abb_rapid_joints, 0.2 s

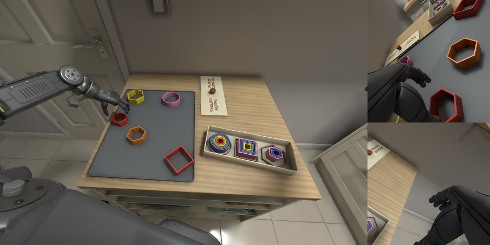R joints -6 124 23 118 -78 57 -136, 466 -293 321, 0 0 -100, 100 0 0, 81, tips 13 -10 103, 18 89 104, 3 90 105, -11 90 102, -24 88 86. L joints 45 85 -56 90 121 -61 -67, 447 431 65, 0 0 -100, -51 86 0, 70, tips 12 2 105, 20 -81 106, 5 -80 105, -8 -34 55, -18 -33 50. Torso joints 704. Base. Head 18 51. Camera 125 25 529, 60 20 -77, 32 -95 0
T_ROB_R: MoveAbsJ [-6.3,124.3,22.9,118.0,-77.9,57.0,-136.2], vmax, fine, tool0;
T_ROB_R: g_MoveTo 80.6;
T_ROB_R: Set_thumb [12.5,-10.3,103.3];
T_ROB_R: Set_index [17.7,89.0,104.3];
T_ROB_R: Set_middle [3.3,89.6,105.3];
T_ROB_R: Set_ring [-10.6,89.9,102.2];
T_ROB_R: Set_little [-23.7,87.8,85.8];
T_ROB_L: MoveAbsJ [45.2,84.7,-55.9,90.1,120.6,-60.5,-67.3], vmax, fine, tool0;
T_ROB_L: g_MoveTo 69.8;
T_ROB_L: Set_thumb [12.4,1.8,104.6];
T_ROB_L: Set_index [19.5,-80.9,105.9];
T_ROB_L: Set_middle [5.4,-80.4,105.2];
T_ROB_L: Set_ring [-8.5,-33.6,55.2];
T_ROB_L: Set_little [-18.0,-32.8,49.7];
Set_torso [703.6];
Set_base [0.0,0.0,0.0];
Set_head [18.4,50.6];

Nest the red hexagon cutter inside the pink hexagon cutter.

T_ROB_L: MoveAbsJ [45.0,84.6,-56.0,89.5,120.6,-60.8,-67.9], vmax, fine, tool0;
T_ROB_L: g_MoveTo 70.4;
T_ROB_L: Set_thumb [12.6,2.0,104.5];
T_ROB_L: Set_index [19.5,-81.0,105.9];
T_ROB_L: Set_middle [5.4,-80.2,105.1];
T_ROB_L: Set_little [-17.7,-32.8,49.8];
Set_base [-0.1,-0.1,0.0];
